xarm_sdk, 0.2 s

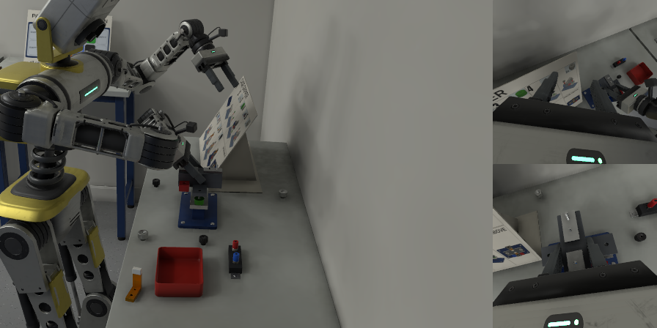R 374 140 120, 67 14 -73, 21 -98 1, 42. L 393 354 329, 66 -34 -67, -46 -89 0, 62. Base. Camera 681 -1250 821, -12 90 -42, 98 17 8
right.set_servo_cartesian([373.7, 139.7, 119.6, 179.4, -43.3, 12.7])
right.set_gripper_position(323)
left.set_servo_cartesian([393.0, 354.5, 329.0, 179.8, -48.1, -27.2])
left.set_gripper_position(482)
base.move(0.0, 0.0, 0.0)

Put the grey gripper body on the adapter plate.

right.set_servo_cartesian([372.9, 139.0, 115.6, 179.4, -43.4, 12.8])
right.set_gripper_position(246)
left.set_servo_cartesian([392.6, 354.3, 329.2, 179.9, -48.1, -27.2])
